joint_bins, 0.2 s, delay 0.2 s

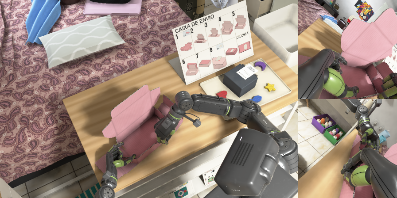R joints 56 28 -52 99 83 -79 -33, 442 -27 52, 0 3 -100, 0 100 3, 0, tips 14 45 122, 23 48 124, 6 48 124, -11 43 56, -22 42 51. L joints 19 46 -29 100 108 -27 24, 509 132 65, 4 -98 -19, -100 -4 2, 43, tips 17 -8 124, 14 -88 125, 6 -44 74, -10 -40 66, -21 -39 59. Torso joints 334. Base. Camera -99 410 1347, 48 -33 -81, -62 -78 -5

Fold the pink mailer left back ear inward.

128 128 128 128 128 128 128 0 128 128 128 128 128 128 128 128 128 128 128 128 128 128 128 128 128 128 128 128 128 128 125 128 128 128 128 128 128 128 128 128 128 128 128 128 128 128 128 128 128 128
